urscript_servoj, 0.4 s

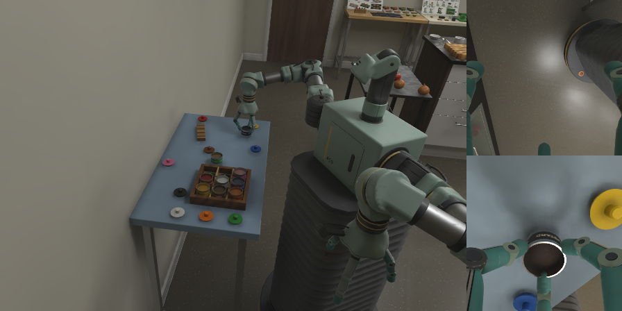R joints 86 123 -99 107 -119 92 -24, 117 -645 45, 0 0 -100, -94 34 0, 44, tips 0 -30 146, 26 15 146, -27 15 146. L joints 128 72 -100 125 -113 132 -83, 329 352 265, 0 0 -100, 0 -100 0, 142, tips 0 82 147, 71 -41 147, -71 -41 147. Torso joints 332. Base. Camera 791 695 908, -34 -75 -57, -92 39 4
servoj([1.4964, 2.1509, -1.7279, 1.8598, -2.0725, 1.6115, -0.4251]) # right
rq_move(176) # right
set_thumb([0.000, -0.030, 0.146]) # right
set_index([0.026, 0.015, 0.146]) # right
set_middle([-0.027, 0.015, 0.146]) # right
servoj([2.2427, 1.2584, -1.7513, 2.1809, -1.9784, 2.3070, -1.4552]) # left
rq_move(0) # left
set_thumb([0.000, 0.082, 0.147]) # left
set_index([0.071, -0.041, 0.147]) # left
set_middle([-0.071, -0.041, 0.147]) # left
set_torso([0.332])
set_base([0.000, 0.000, 0.0000])

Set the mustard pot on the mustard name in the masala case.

servoj([1.4823, 2.1186, -1.6176, 1.9975, -2.1090, 1.7319, -0.3061]) # right
rq_move(203) # right
set_thumb([0.000, -0.014, 0.140]) # right
set_index([0.007, 0.004, 0.137]) # right
set_middle([-0.007, 0.004, 0.137]) # right
servoj([2.2383, 1.2596, -1.7518, 2.1827, -1.9788, 2.3019, -1.4523]) # left
set_torso([0.333])
set_base([0.000, 0.000, 0.0003])
